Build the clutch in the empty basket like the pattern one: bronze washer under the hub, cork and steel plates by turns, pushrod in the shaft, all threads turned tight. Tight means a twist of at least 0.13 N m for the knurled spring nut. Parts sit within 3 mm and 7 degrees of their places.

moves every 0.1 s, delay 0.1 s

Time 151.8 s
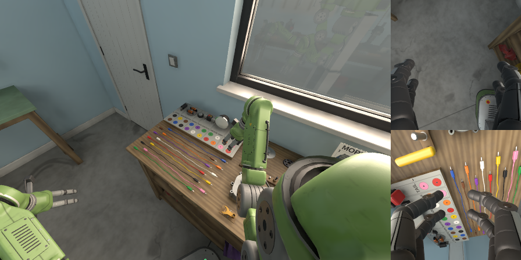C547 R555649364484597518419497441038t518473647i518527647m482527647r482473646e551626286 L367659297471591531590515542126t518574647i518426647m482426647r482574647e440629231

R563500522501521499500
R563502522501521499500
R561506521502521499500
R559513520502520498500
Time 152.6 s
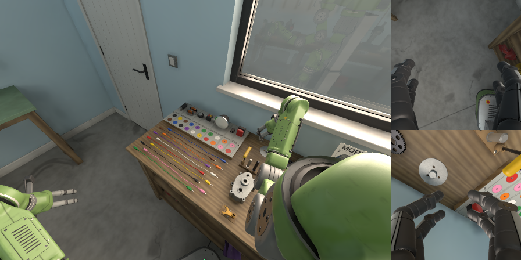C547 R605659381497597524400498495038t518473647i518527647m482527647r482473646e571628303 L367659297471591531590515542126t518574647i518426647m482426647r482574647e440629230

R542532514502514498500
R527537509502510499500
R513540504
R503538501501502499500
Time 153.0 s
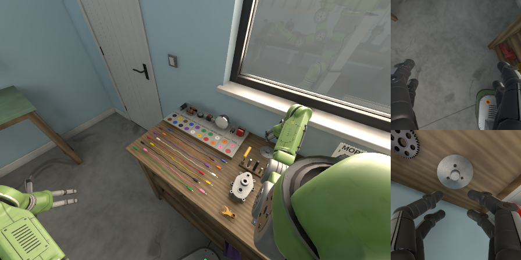C547 R621674386502597525401499513038t518473647i518527647m482527647r482473646e578628307 L367658297471591531590515542126t518574647i518426647m482426647r482574647e439629230

R500531500
R498519500
R499507500
R499501499
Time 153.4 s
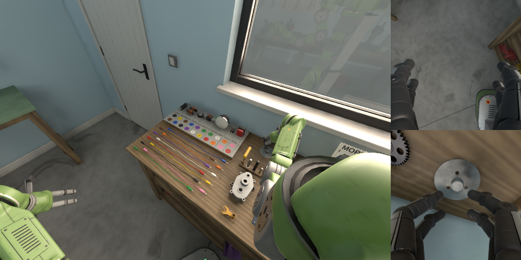C547 R622685386503597525401500513038t518473647i518527647m482527647r482473646e578630306 L367659297471591531590515542126t518574647i518426647m482426647r482574647e440629230

hold
hold
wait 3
R498498499
hold
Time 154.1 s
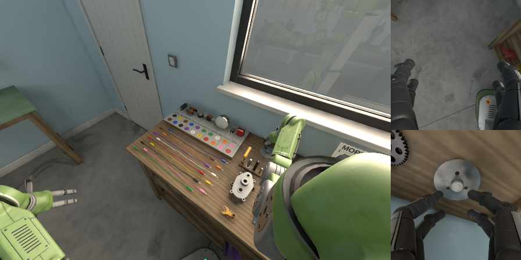C547 R621686386503597526401500513038t518473647i518527647m482527647r482473646e577630306 L367659297471591531590515542126t518574647i518426647m482426647r482574647e440629230

hold
hold
R499502500
R498505501500501500500
R498512501
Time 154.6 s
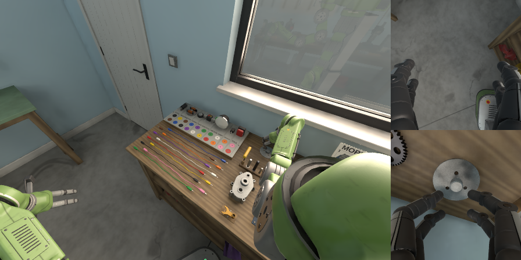C547 R621686387503597526401500514038t518473647i518527647m482527647r482473646e577630306 L367659297471591531590515542126t518574647i518426647m482426647r482574647e440629231

R498517501
R499517499
R499513499
R500506498
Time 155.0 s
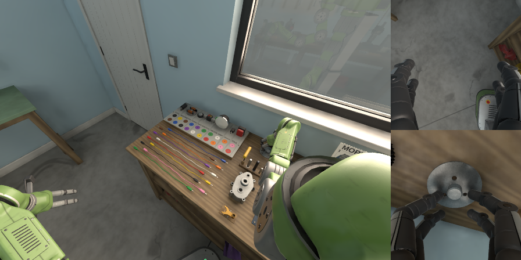C547 R620694387504597525401500514038t518473647i518527647m482527647r482473646e577631306 L367659297471591531590515542126t518574647i518426647m482426647r482574647e440629230

hold
hold
hold
Rt500503500m500497500r500502500
Rt500508500m500492500r500508500
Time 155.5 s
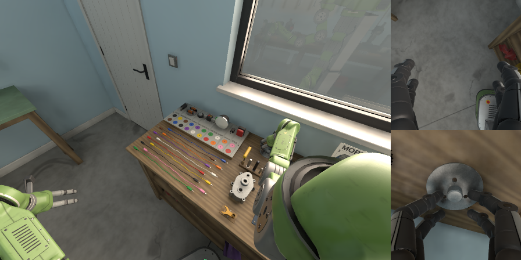C547 R621694387504597526401500514037t518473647i518526646m482527647r482473646e577631306 L367659297471591531590515542126t518574647i518426647m482426647r482574647e440629231

Rt500512500m500488500r500511500
Rt500503500i500498500m500498500r500502500
R499499499t500502498i500490498m500495498r500504498
R499495499t500502497i500488497m500496497r500504497
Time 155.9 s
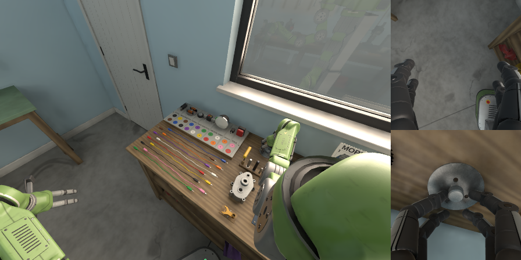C547 R621694387504597526401500514031t518480647i518527647m482519647r482481646e577631306 L367659297471591531590515542126t518574647i518426647m482426647r482574647e440629231

R500487499t500508498i500485497m500490497r500510497
R500474499t500507498i500489497m500491497r500509497
R500465499r500506499
R499461499t500505499i500493498m500494498r500506499
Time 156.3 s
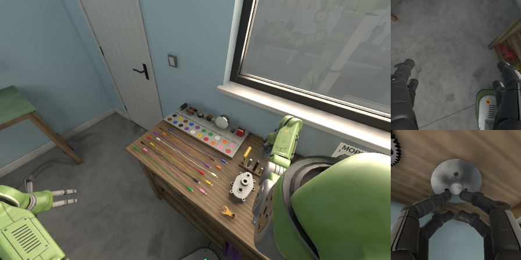C547 R620687387504597526401500514009t518487644i518512643m482510643r482490643e577631306 L367658297471591531590515542126t518574647i518426647m482426647r482574647e439629230

R499460499t500496503i500506504m500506504r500494504
R499472499t500496502i500504503m500505503r500496503
Rt500506498i500490497m500490497r500510497
Rt500500501i500501501m500502501r500498501
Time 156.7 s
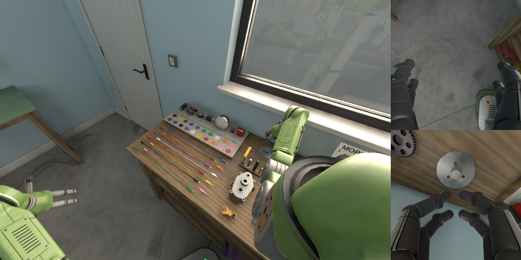C547 R620674388504597526401500514012t518486645i518513645m482512645r482488645e578628307 L367659297471591531590515542126t518574647i518426647m482426647r482574647e440629231

R500499499t500503500i500496499m500496499r500504499
R500500499t500498500i500502500m500501500r500499500
R499503498t500493501i500507501m500508501r500493501
R499507498t500486501i500516502m500517502r500484502
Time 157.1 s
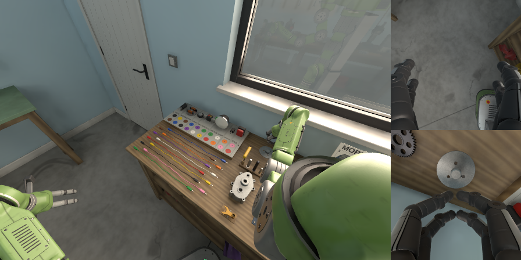C547 R620674388504597526401500514004t518489645i518509644m482508644r482492644e578628307 L367658297471591531590515542126t518574647i518426647m482426647r482574647e440629230

R499512498t500486501i500517502m500518502r500483502
R499515499r500488501
R499516499
R499516499
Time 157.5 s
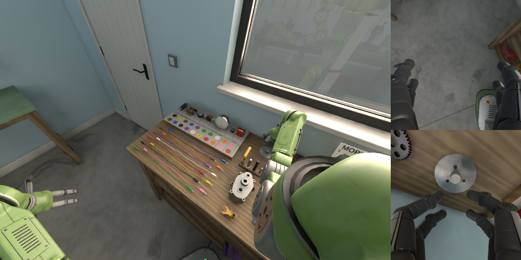C547 R620680387503597525401500514036t518474646i518526646m482526646r482474647e577629307 L367659297471591531590515542126t518574647i518426647m482426647r482574647e440629230

R500515499
R499516498
R500516498
R500515499
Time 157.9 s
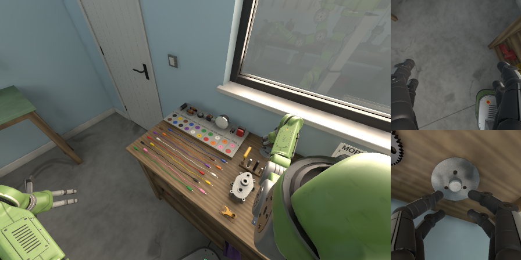C547 R620688387503597525401500514038t518473646i518527646m482527646r482473647e577631306 L367659297471591531590515542126t518574647i518426647m482426647r482574647e440629230

R500514499
R499512499
R499508498
R499504498
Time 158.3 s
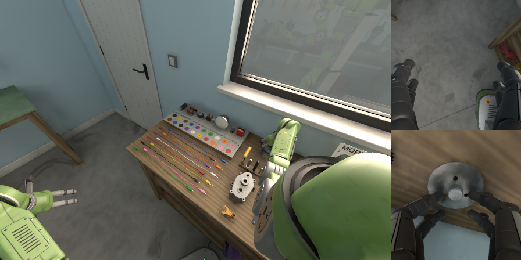C547 R620694387504597525401500514038t518473646i518527646m482527646r482473647e577631306 L367658297471591531590515542126t518574647i518426647m482426647r482574647e440629230

hold
Ri500500501
hold
Rr500501500
Rt500505500i500495500m500495500r500506500
R500501499t500511500i500490500m500489500r500512500
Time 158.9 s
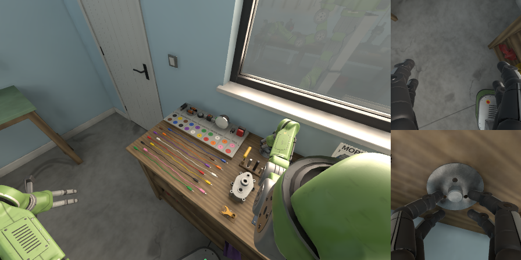C547 R620694388504597526401500514037t518473646i518527646m482527646r482473647e577631306 L367659297471591531590515542126t518574647i518426647m482426647r482574647e440629231

Rt500511500i500488500m500489500r500511500
Rt500504500i500494500m500496500r500505500
Rt500498500i500501500m500495500r500504500
Rt500507498i500489497m500493498r500508497
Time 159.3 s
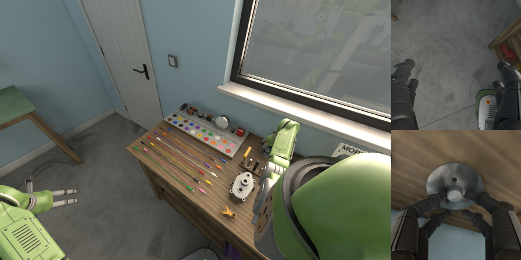C547 R620694388503597526401500514027t518480647i518523647m482517646r482484647e577631307 L367659297471591531590515542126t518574647i518426647m482426647r482574647e440629231

Rt500513495i500482493m500485494r500515493
Rt500511497i500486496m500491496r500509496
Rt500509497i500487496m500494498r500506498
Rt500510497i500486496m500496499r500505499
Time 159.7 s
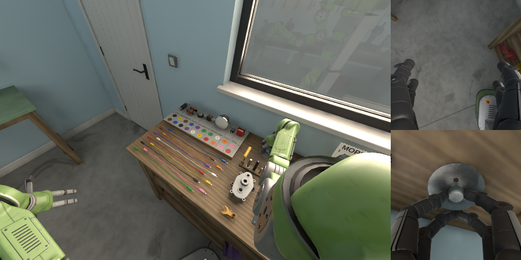C547 R620694388504597525401500514021t518483646i518519646m482507643r482494642e577631306 L367659297471591531590515542126t518574647i518426647m482426647r482574647e440629231

Ri500484495m500494498r500506498
Rt500511496i500483494m500493497r500507497
Rt500513495i500480493m500491496r500509496
R500500499t500514494i500479492m500490495r500510495
R500498499t500515495i500478492m500489495r500511495
R500495499t500516494i500477491m500488494r500512494
R500489499i500476491m500487494
R499484499t500510496i500485495m500495498r500504498
